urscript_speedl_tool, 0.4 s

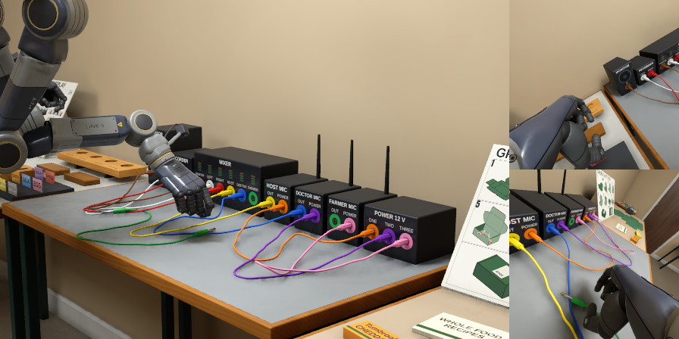R -132 456 1701, 14 98 16, 76 0 -65, 12, tips 17 28 106, 17 66 107, 6 43 74, -10 40 66, -21 39 60. L -585 292 2234, 23 97 -6, -78 15 -61, 12, tips 17 -27 106, 17 -66 108, 6 -43 74, -10 -40 66, -22 -39 59. Base. Camera 504, 0 20 98, 100 0 0

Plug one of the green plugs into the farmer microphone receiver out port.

speedl(in_tool([0.001, -0.003, -0.001, 0.00, 0.00, 0.00]), a=5) # right
rq_move(222) # right
set_thumb([0.000, 0.000, 0.000]) # right
set_index([0.000, 0.000, 0.000]) # right
set_middle([0.000, 0.000, 0.000]) # right
set_ring([0.000, 0.000, 0.000]) # right
set_little([0.000, 0.000, 0.000]) # right
speedl(in_tool([-0.004, 0.000, 0.001, 0.00, 0.00, 0.00]), a=5) # left
rq_move(221) # left
set_thumb([0.000, 0.000, 0.000]) # left
set_index([0.000, 0.000, 0.000]) # left
set_middle([0.000, 0.000, 0.000]) # left
set_ring([0.000, 0.000, 0.000]) # left
set_little([0.000, 0.000, 0.000]) # left
set_base([0.000, 0.000, 0.000])
